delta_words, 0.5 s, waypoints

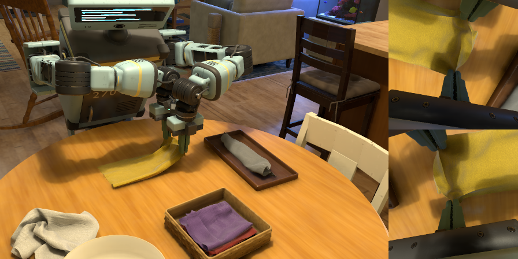R -64 649 1180, 3 100 -5, -84 0 -55, 2. L -5 648 1089, -3 100 4, 84 0 54, 3. Base. Camera 717, 2 47 88, 100 -5 0

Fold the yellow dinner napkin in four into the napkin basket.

R left 4 up 12 near 2 tipaway 0 open 1 L left 4 up 12 near 2 tipaway 0 open 1 B500499500
